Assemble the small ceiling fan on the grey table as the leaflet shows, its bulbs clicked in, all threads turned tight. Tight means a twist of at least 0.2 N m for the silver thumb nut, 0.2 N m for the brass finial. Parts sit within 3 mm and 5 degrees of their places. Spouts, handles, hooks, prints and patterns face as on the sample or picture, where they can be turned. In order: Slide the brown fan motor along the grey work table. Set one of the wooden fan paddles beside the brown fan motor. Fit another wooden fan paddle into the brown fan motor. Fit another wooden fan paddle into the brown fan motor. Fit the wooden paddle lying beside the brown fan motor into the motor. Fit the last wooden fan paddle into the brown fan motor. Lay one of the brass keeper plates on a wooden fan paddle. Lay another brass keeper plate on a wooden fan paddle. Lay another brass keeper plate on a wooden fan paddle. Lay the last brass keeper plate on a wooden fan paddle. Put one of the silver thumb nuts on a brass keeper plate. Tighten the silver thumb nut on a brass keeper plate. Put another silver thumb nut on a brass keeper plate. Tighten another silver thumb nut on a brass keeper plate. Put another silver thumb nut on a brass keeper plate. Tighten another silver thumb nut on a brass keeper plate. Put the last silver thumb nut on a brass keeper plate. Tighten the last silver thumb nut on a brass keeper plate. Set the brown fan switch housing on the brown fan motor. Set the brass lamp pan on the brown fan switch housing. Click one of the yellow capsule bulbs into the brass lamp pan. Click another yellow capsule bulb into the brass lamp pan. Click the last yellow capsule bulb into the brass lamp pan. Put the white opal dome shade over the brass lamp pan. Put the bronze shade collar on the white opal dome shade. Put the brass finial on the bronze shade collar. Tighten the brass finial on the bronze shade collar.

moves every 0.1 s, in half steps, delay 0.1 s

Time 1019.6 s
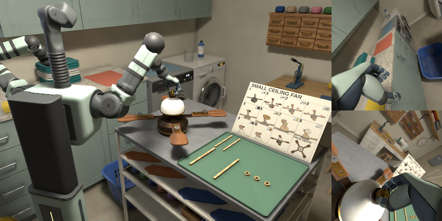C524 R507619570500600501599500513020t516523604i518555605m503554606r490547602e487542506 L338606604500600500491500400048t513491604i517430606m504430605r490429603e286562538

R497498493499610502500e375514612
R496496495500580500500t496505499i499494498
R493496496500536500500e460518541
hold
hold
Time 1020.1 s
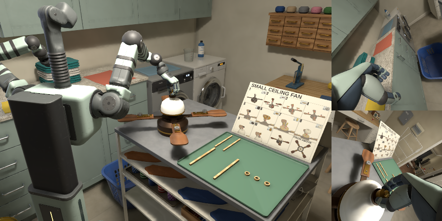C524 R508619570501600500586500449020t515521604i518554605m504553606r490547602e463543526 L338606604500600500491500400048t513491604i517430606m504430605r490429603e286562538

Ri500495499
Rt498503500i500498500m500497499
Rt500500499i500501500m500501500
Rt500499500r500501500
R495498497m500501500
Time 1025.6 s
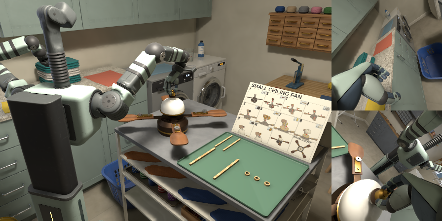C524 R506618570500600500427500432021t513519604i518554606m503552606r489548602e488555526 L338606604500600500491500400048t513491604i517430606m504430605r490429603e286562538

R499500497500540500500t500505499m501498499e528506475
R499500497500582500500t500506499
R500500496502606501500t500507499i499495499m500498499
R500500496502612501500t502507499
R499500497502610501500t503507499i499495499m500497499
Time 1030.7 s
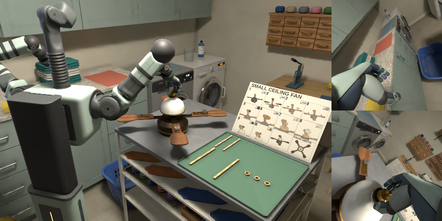C524 R506619570500600500555500583044t512511605i517568605m503568605r489568602e500548485 L338606604500600500491500400048t513491604i517430606m504430605r490429603e286562538

R497502498500402500500e571616474
R499502497500394500500e549598498
R500500496500390500500e527562524
R499500497500388500500
R498500499501390498500
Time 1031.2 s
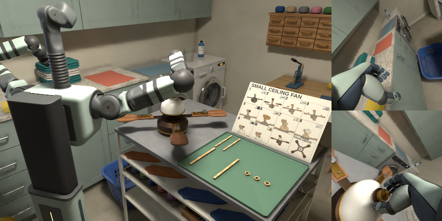C524 R507619570500600500472500596044t512511605i517568605m503568605r489568602e516574481 L338606603500600500491500400048t513491604i517430606m504430605r490429603e286562538

R496496500501390498500
R497496498501388498500t500504500i500497500m500497500r500497500
R497496498503388499500t500505500i500495500m500495500r500495500
R498496499502388501500i500495500e412444624
R498494499500390500500t500504500i500499500m500499500
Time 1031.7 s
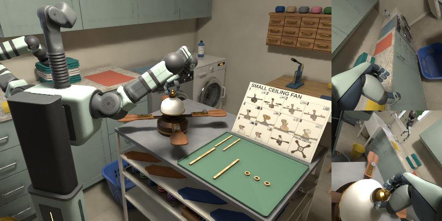C524 R507619570500600500404500528039t513514605i517565605m503565605r489566602e505560504 L338606603500600500491500400048t513491604i517430606m504430605r490429603e286562538

R498494492498388499500t500500499i500499500m500499500r500500501e431486587
R497496493500388500500t500501500i500498500r500499500e449504565
R500498493500404500500t500505499i500495499m500498499e466510547
R500498496500446500500t500499500i500499500m500501500
Rt500499500m500499500
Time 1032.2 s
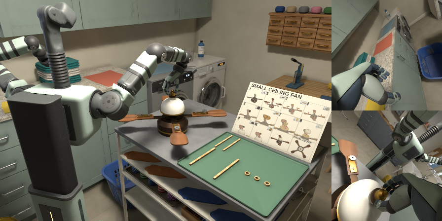C524 R506618570500600500422500437033t513517604i517561605m504563605r489563602e488555525 L338606603500600500491500400048t513491604i517430606m504430605r490429603e286562538

R499500497
Rt500502500i500498500m500498500r500498500
Rt500504500i500495500m500496500r500495500
Ri500495500m500496500
Rt500499500i500495500m500496500r500496500
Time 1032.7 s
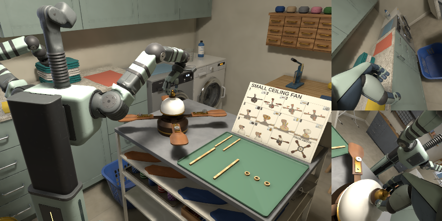C524 R506619570500600500427500432030t513518604i517560605m504561605r489561602e488556526 L338606603500600500491500400048t513491604i517430606m504430605r490429603e286562538

Ri500495500m500496500r500496500
Ri500495500m500496500r500496500
Ri500499500m500496500r500496500
Rm500496500r500496500
Rm500496500r500496500
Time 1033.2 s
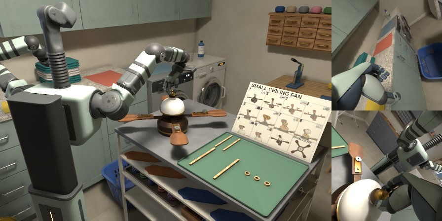C524 R506619570500600500427500432025t513517604i517554606m504555605r490554602e488556526 L338606603500600500491500400048t513491604i517430606m504430605r490429603e286562538

Rm500496500r500496500
Rt500501500i500498499m500501500r500496500
Rt500506500i500496499m500500499
Rt500507499i500495499m500499499
Rt500504500i500497500m500499500
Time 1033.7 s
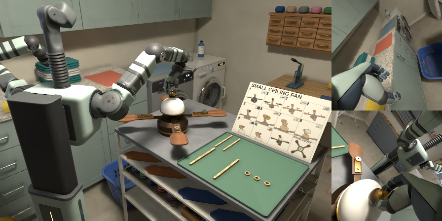C524 R506619570500600500427500432024t513518604i518554605m504553605r490548602e488556526 L338606603500600500491500400048t513491604i517430606m504430605r490429603e286562538

R499500497500516500500t500504499i500496499m500498500r500499500
R499500497500558500500i500495499
R499500497502594501500
R500500496502608501500
R500500496500610500500t503505500
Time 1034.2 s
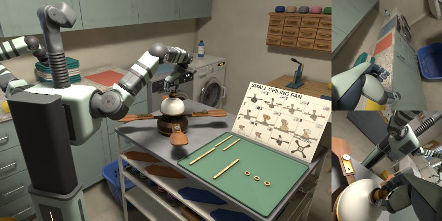C524 R506619570500600500407500463021t511519604i518553605m504552605r490547602e494555518 L338606604500600500491500400048t513491604i517430606m504430605r490429603e286562538

R499500497500612500500
R499500497500612500500t503506499m500498499
R499500497502610501500t503507499i499496499
R499500497502610501500t503508499e537534400
R498500496499612502500i499495499m500497499
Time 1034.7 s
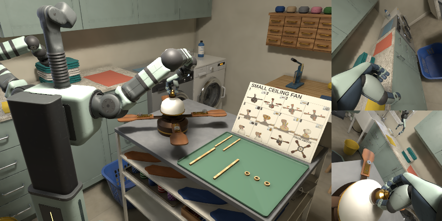C524 R506619570500600500418500558021t511519604i518553605m503552605r490547602e506557491 L338606604500600500491500400048t513491604i517430606m504430605r490429603e286562538

R497502498499610502500e529548443
R495502497500610500500t504507499i500494498e527550472
R496502495498610499500e518536502
R498502496498612499500m500495498e502502534
R500500496498612499500t500504499
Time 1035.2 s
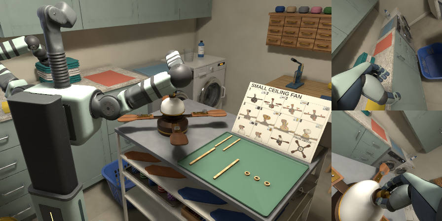C524 R506619570500600500505500600019t514522604i518552605m503554606r490547602e513568478 L338606603500600500491500400048t513491604i517430606m504430605r490429603e286562538

R502500494498612499500e451424581
R499500494498610499500t499504499e422404597
R497500493498610499500t498504499e387392608
R498500492498612499500m501493498e360402613
R498498492498612499500e352434615
